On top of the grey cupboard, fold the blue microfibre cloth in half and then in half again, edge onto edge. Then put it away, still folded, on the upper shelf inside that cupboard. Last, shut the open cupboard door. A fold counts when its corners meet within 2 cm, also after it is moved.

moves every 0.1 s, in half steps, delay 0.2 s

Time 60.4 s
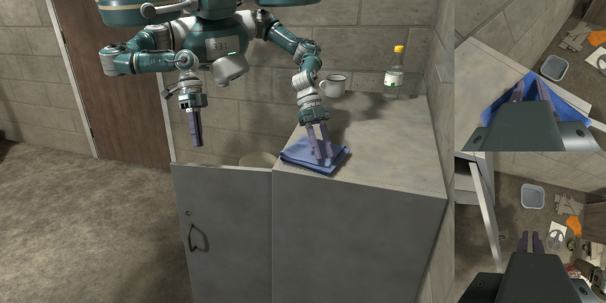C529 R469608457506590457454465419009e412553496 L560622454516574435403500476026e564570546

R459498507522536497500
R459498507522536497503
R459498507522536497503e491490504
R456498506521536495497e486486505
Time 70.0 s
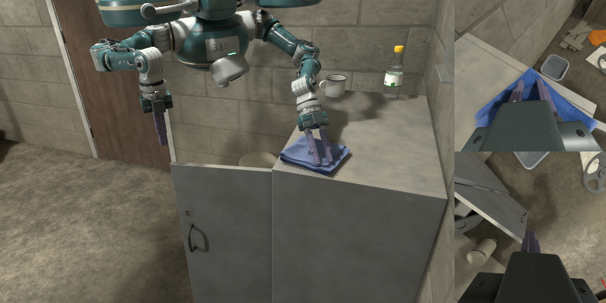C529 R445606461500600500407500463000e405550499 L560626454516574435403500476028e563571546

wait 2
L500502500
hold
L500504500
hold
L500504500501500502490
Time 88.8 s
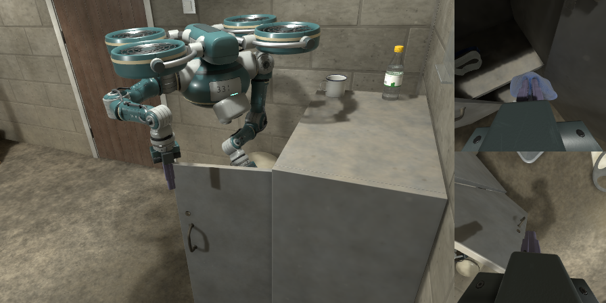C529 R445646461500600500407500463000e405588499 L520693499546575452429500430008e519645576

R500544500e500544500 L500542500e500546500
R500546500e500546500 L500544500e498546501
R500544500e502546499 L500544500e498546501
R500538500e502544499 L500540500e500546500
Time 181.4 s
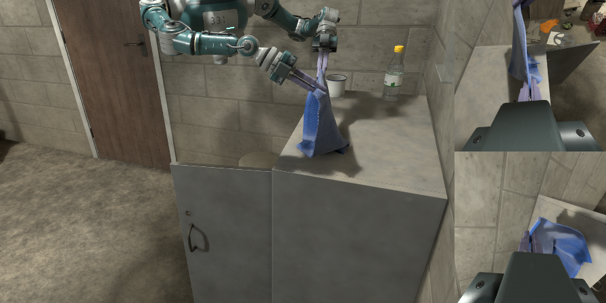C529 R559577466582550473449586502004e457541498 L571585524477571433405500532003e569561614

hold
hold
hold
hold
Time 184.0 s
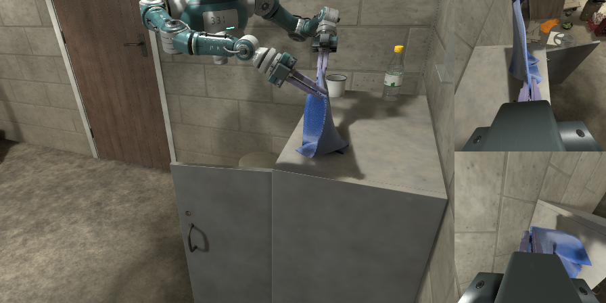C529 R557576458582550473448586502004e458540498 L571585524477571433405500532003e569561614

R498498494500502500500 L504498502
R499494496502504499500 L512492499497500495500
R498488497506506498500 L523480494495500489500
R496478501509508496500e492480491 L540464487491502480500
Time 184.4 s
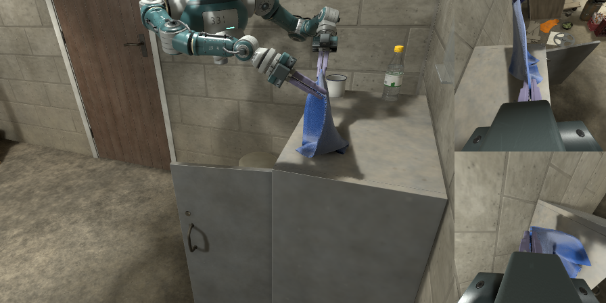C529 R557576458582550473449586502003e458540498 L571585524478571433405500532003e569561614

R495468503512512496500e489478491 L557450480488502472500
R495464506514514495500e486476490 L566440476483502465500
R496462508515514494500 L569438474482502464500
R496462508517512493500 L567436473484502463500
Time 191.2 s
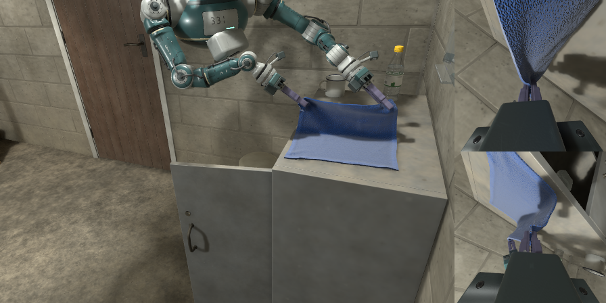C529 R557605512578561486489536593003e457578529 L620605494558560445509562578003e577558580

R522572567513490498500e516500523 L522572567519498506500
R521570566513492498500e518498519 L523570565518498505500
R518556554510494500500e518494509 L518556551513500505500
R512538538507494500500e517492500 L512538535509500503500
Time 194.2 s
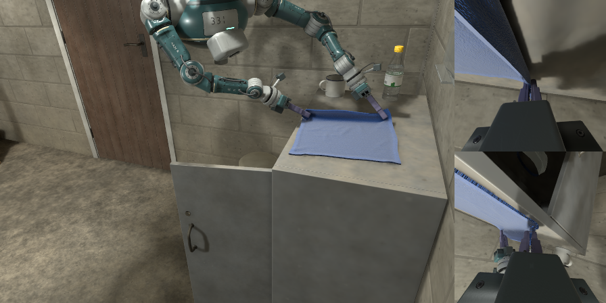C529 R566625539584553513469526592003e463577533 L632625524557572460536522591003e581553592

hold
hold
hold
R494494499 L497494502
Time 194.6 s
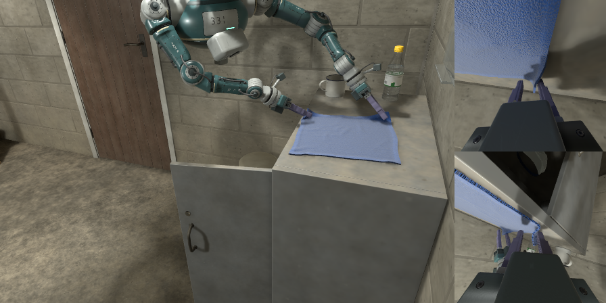C529 R566625539584553513469526592030e463577533 L632625524557572460536521591030e581553592

R489484498 L492482506
R479464495 L485462513
R474442491 L478440518
R475432485497498499500 L475428517498500501500
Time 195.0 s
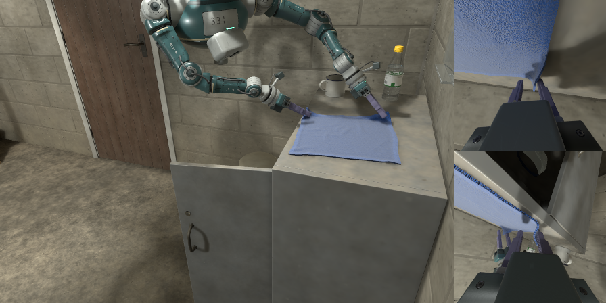C529 R565623539584553513469526592030e461578533 L631623525557572460537521591030e581552593

R483438483492496498500 L478430510495496503500
R492452481483490500500e492494481 L485446503490488507500
R496470481476484500500 L490464492481480511500
R498484480470480499500 L494480487476474514500
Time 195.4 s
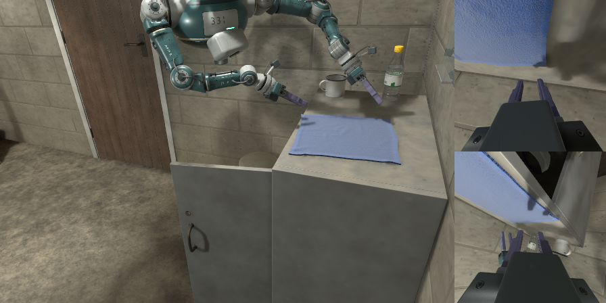C529 R560611536584554512468529590030e455580530 L626610527557572459535524591030e583542600

R496490481466478499500 L495488486473472514500
R497490482466478499500 L496490483473472514500
R499490484466478499500 L496490483473472514500
R497490482466480499500 L494490485474472515500
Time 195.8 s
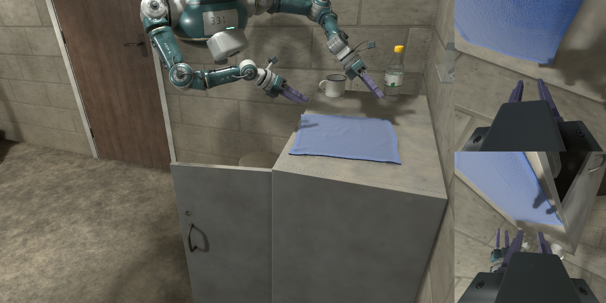C529 R560608532582556512457547577030e455577525 L625606525558570458517540590030e584540601

R496490481466480499500 L494490485473472514500
R498490480466480499500 L495488486473472514500
R499490481466478499500 L496488483473472514500
R499490481467478498500 L495490486474472515500
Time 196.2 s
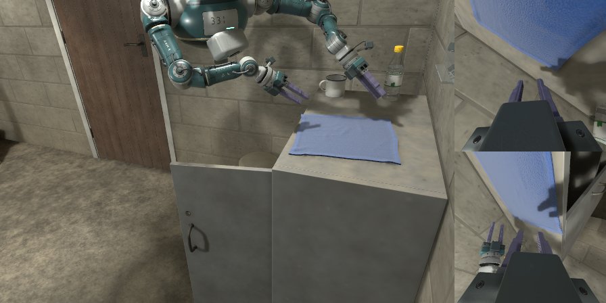C529 R559606529581558510448563558030e455574520 L624604522559568456496557582030e583542600

R497490482467478498500 L494490485473472514500
R496490481466478499500e502472472 L495490486473472514500
R497490482466478499500e502472472 L494488485473472514500
R499490481466480499500e502472474 L497488485473472514500
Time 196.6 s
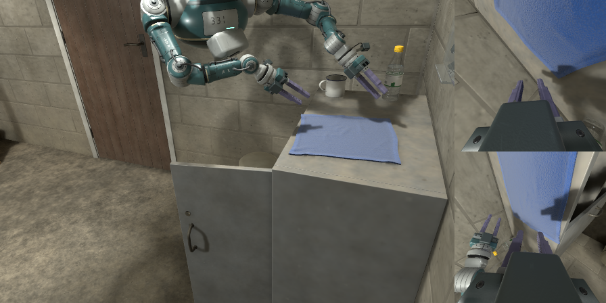C529 R559604525580559509442574534030e456570515 L623602519561566456475569568030e583544599

R499490481466480499500e502476479 L494490485473472514500
R498488480466480499500 L495490486473472514500
R498490480467478501500 L495490486473474514500
R497490482467478501500 L495490486474474515500
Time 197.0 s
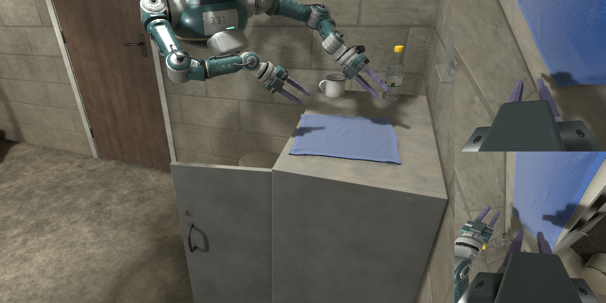C529 R559602522579561506439579507030e456564510 L622600516564563456457576548030e582547597

R495492486467478501500 L497490485474472515500
R493490490468478500500 L497490485474472515500
R493492493468478500500 L495492486474472515500
R491492494468476503500 L495494486474472515500
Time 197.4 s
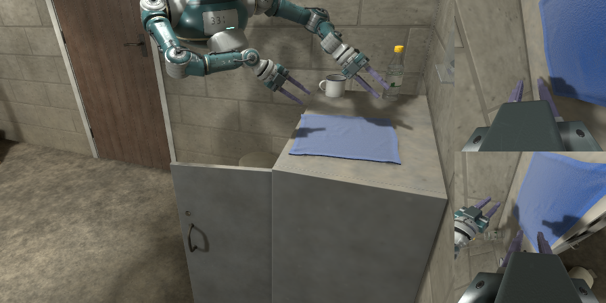C529 R558600518578562503440577481030e457560506 L622598514565562457442578525030e581551595

R489494495466476504500 L494496485473474517500
R491492494468476503500 L496494483473474517500
R492492496468476503500 L495494486474474518500
R491492497468476503500e503470486 L495494486474474518500
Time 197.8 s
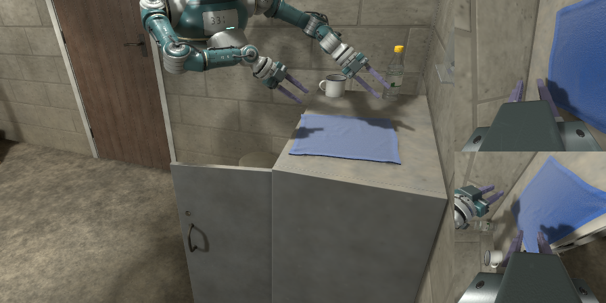C529 R556599517577564502444569455030e456555503 L621596511567561458432573500030e580555592

R489492495468478503500e503468486 L495496486474474518500
R489494495468478503500 L497496485474474515500
R491492494468476503500 L496496483474474515500
R492492496468476503500 L494496485474472518500
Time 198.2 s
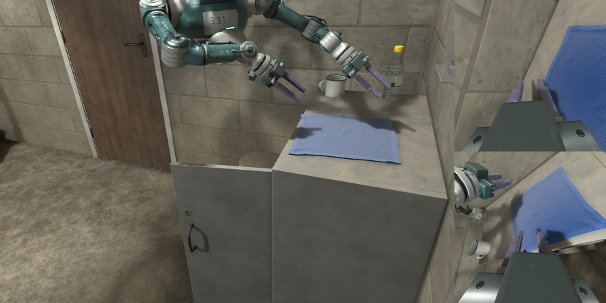C529 R554597516576565500452557433030e456550501 L620595508566562458426562475030e578558589

R491492494468476503500 L494496485474474518500
R491494494466478504500 L495496486474474518500
R491492494466476504500 L495496486474474515500
R491492497469476504500 L495494486474472518500
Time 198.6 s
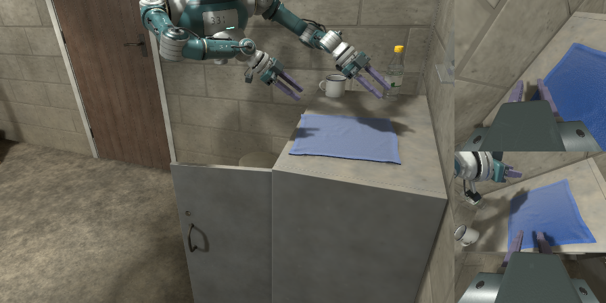C529 R553595515575566498463539416030e456545499 L619595505567563459426547452030e575562585

R489492495469476504500 L494494485474474518500
R491492494468478503500 L494496485474474518500
R491492494468478503500 L494496485474474515500
R492492496472480502500 L495496486474474515500
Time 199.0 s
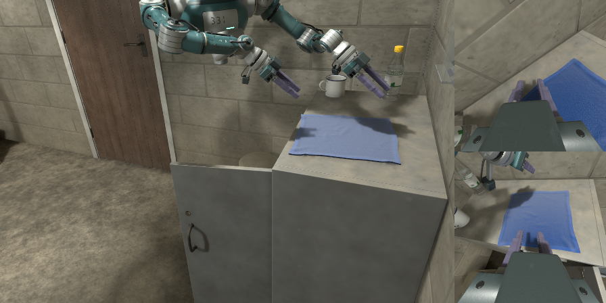C529 R551594514574567495477518404030e457540498 L618594502566563460432528432030e572565581

R495494496480484502500 L497496485474474515500
R497498499488490501500 L496496488477476516500
L496496491482482513500
L498498494488490508500
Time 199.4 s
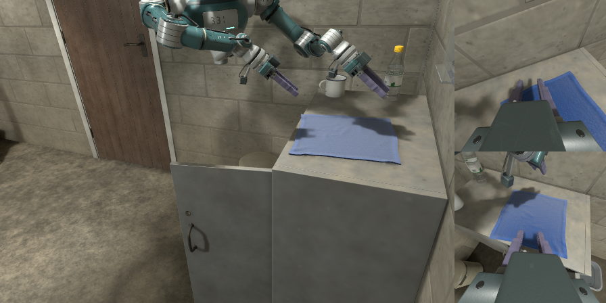C529 R550593513574567492489501401030e457536497 L617593500567564461444508418030e569568577

R500500500500500500500
hold
hold
Le507494503
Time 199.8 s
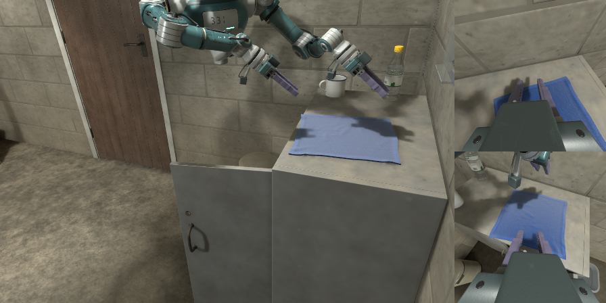C529 R550593514574567493490500401030e457536497 L617593498566564461449500414030e567569575

Le521482505
L500498500e533468509
Le538458510
Le536456509
Le533454506
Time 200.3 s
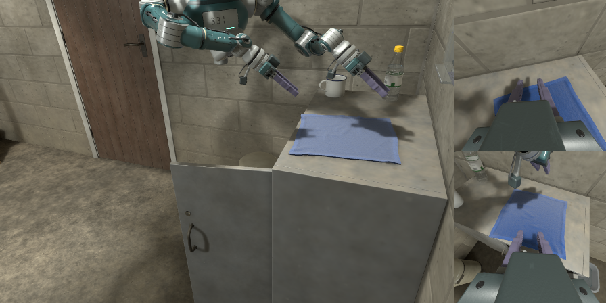C529 R550593514574567493490500401030e457536497 L617593498566564461449500414030e571566576

R500500500 Le529456504
Le526456502
L500502500e522458500
Le519458496
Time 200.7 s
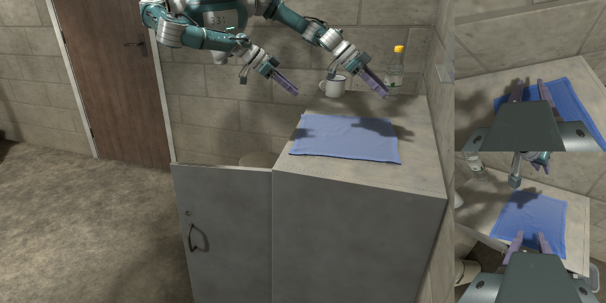C529 R550593514574567493490500401030e457536497 L617592498566564461449500414030e577558577

Le517460496
Le514462495
Le512464492
Le510466493
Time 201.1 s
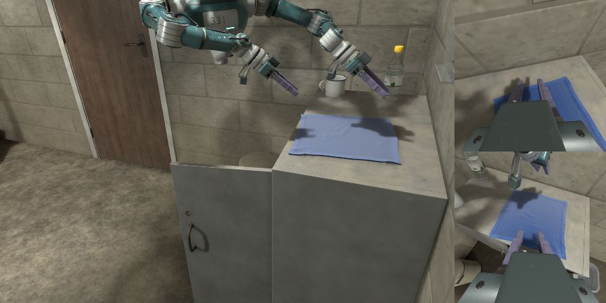C529 R550593514574567493490500401030e457536497 L617593498566564461449500414030e581550577

hold
hold
L498502501
hold
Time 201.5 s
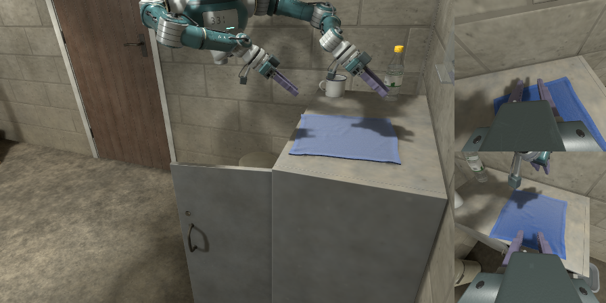C529 R550593514574567493490500401030e457536497 L617592498566564461449500414030e583544576

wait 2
R500504500 L500502500
R500514500e503508501 L500514500e502508496
R500532500e503524501 L500530500e502526496
R500548500e503544501 L500548500500498500500e501544497
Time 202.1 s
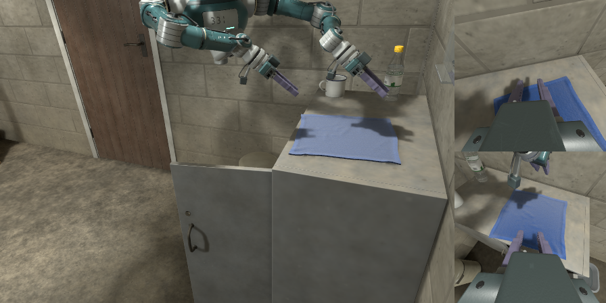C529 R550593513574567493490500401030e457536497 L617593499566564461449500414030e583544576

R500558500e501556502 L500558500e498554497
R500558500e501558502 L500558500e498552497
R500552500e500552500 L500552500e500548500
R500548500e500548500 L500548500e500548500
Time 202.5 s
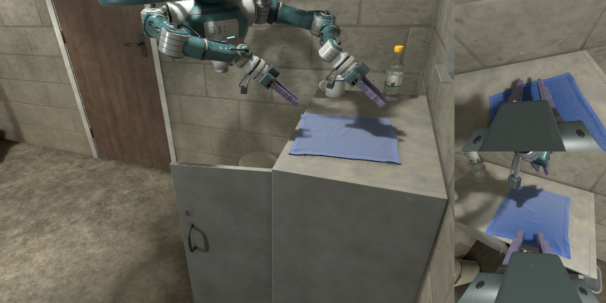C529 R550602513574567493490500401030e457543497 L617603498566564461449500414030e583551576

R499546498e500546500 L500546500e500548500
R500538500e499540498 L500538500e501544502
R500522500e499526498 L500522500e502530499
hold
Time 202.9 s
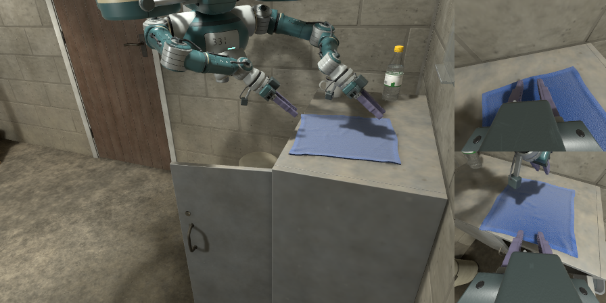C529 R550612513574567493490500401030e457553497 L617612498566564461449500414030e583560576

hold
hold
hold
hold
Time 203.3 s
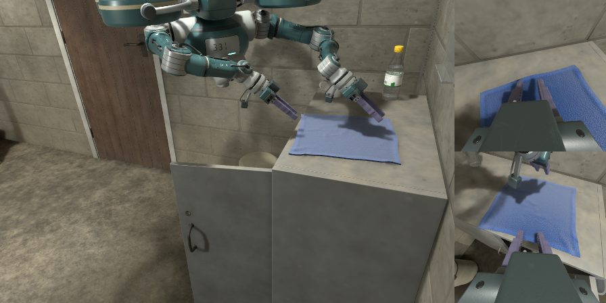C529 R550614513574567493490500401030e457556497 L617613498566564461450500414030e583564576

R506508501 L505506497
R513518501 L512512492
R522532500 L523522487
R529540500498500501500 L529528482500502500500
R527538501 L534532479
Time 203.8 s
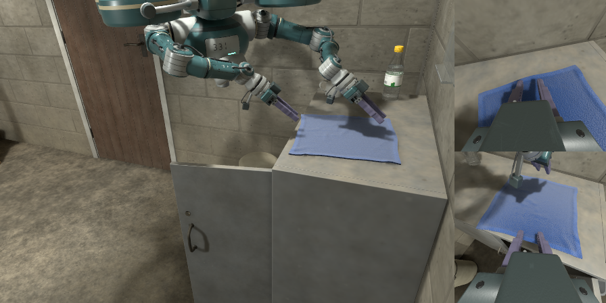C529 R551616514574567493490500401030e458557497 L618615497566564461449500414030e583564575

R520526501 L534530479
R509514499 L526526482
L518518487
R500502500
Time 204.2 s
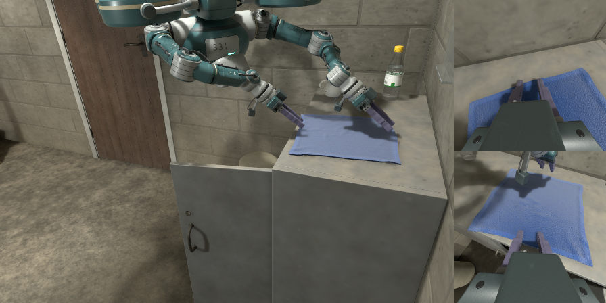C529 R556622514574567492490500401030e462562501 L624621493566564461449500414030e581567571

hold
L500500500
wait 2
R502506499 L500508500
R502518499 L500516500
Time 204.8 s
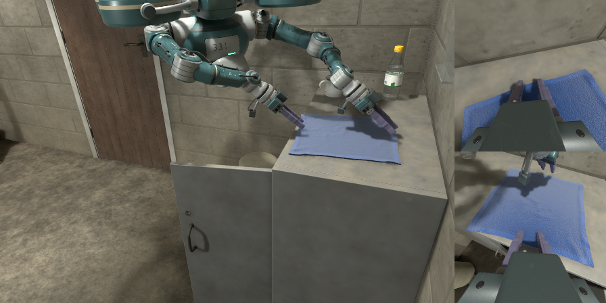C529 R556623514574567492490500401030e463562501 L626623492566564461449500414030e580568569

R503530501 L500520500501500502500
R503534501502502499500 L500518500
R502530499
R501520497 L500502500
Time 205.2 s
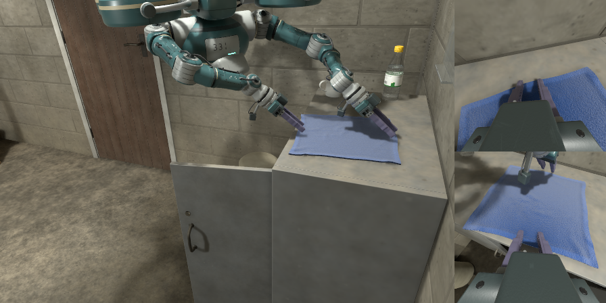C529 R556626513574567492490500401030e463564502 L626625492566565461449500414030e579569568

R500512500
R499512498 L500502500
R497510499
R497508499
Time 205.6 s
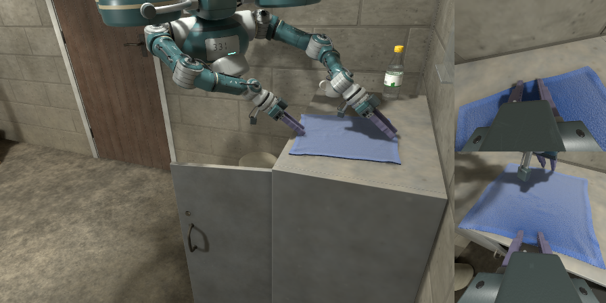C529 R557629513575566492489500401030e463568503 L626626492565565461449500414030e579569568

L498504501
hold
R497506499 L498504501
L500502500
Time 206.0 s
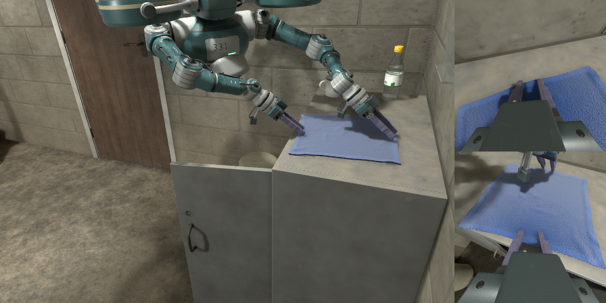C529 R557629513575566492489500401030e463568503 L626627492565565461449500414030e579570568

R497508499499500503490 L500504500500500500470
R497508499499500503490
R497506499499500503490
hold
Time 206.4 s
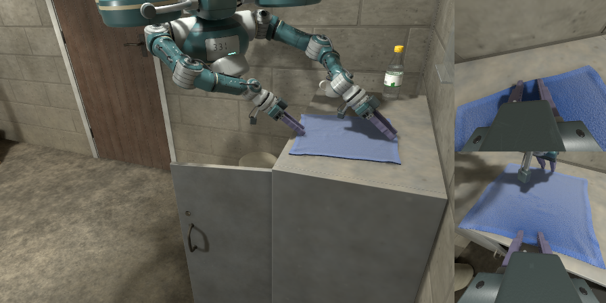C529 R557629513575566492489500401030e463568503 L626627492565565461449500414030e578570568

R498508501501500502490
R498508501501500502490
R497508499501500502490
R497508499501500502491
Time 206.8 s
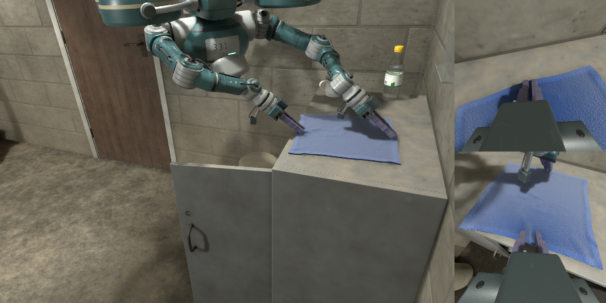C529 R557629513575566492490500401020e463568503 L626627492566565461449500414001e578570568

R497506499499502503495 L498504501
R497508499499502503495
L498504501
L500504500
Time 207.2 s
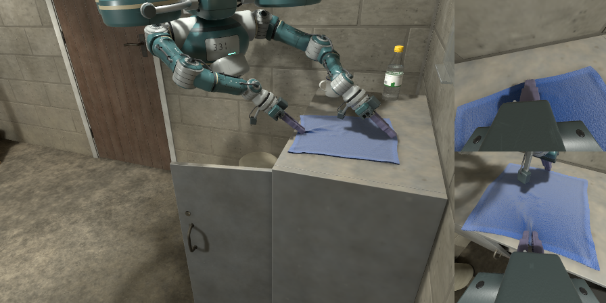C529 R557629513575566492489500401005e463568503 L626627492566565461449500414000e578570568

hold
L498504501
R497506499501500502490
L498504501
